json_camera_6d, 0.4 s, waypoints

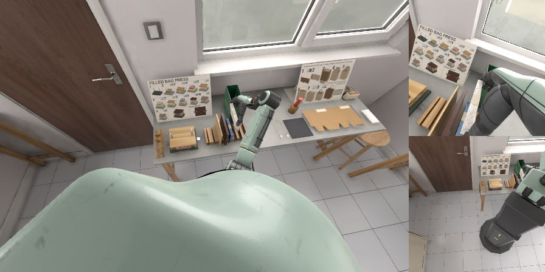R 179 -130 885, -29 54 79, -10 -84 54, 115, tips 20 -20 142, 28 138 142, 5 127 147, -16 128 145. Base. Head 34 60. Camera 1661, 0 -50 -86
{"arm": {"position": [0.179, -0.130, 0.885], "rotation": [-0.951, -0.080, -0.298, -0.098, -0.837, 0.538], "gripper": 0.115, "thumb": [0.020, -0.020, 0.142], "index": [0.028, 0.138, 0.142], "middle": [0.005, 0.127, 0.147], "ring": [-0.016, 0.128, 0.145]}, "base": [0.000, 0.000, 0.000], "head": [0.600, 1.042]}

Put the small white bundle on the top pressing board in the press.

{"arm": {"position": [0.085, -0.130, 0.857], "rotation": [-0.995, 0.069, -0.078, -0.100, -0.848, 0.520], "gripper": 0.115, "thumb": [0.019, -0.015, 0.144], "index": [0.026, 0.124, 0.148], "middle": [0.005, 0.127, 0.147], "ring": [-0.016, 0.128, 0.145]}, "base": [0.000, 0.000, -0.001], "head": [0.599, 1.042]}
